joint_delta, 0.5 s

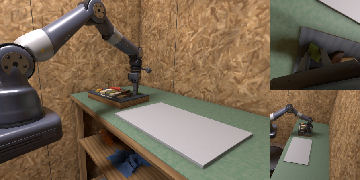R joints -1 63 52 0 65 -116, 666 11 56, 0 0 -100, -90 -45 0, 32. Torso joints 499. Camera -89 -609 286, 75 62 -22, 64 -77 0

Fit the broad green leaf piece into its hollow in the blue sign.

R500496497499507501506
